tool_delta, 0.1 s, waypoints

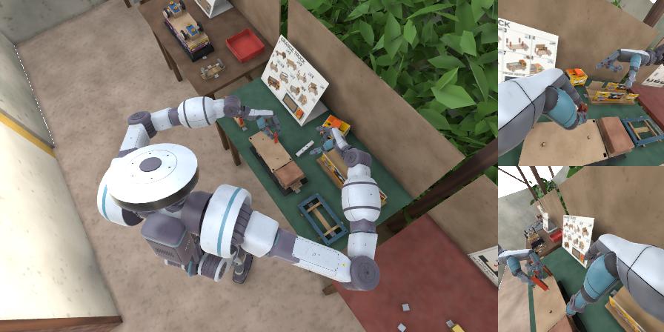R 201 1334 725, -73 64 24, 31 0 95, 79, tips 21 -10 153, 22 125 154, 8 54 93. L 6 1375 792, 42 64 -64, -83 -2 -56, 2, tips 21 -42 153, 24 -72 154, 9 -55 79. Base. Camera 1574, -8 91 41, 100 9 0

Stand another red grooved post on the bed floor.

R499500500501499499501i501501500m500500500 L544489583499499504499t502485495i503514495m500500500 B500500500
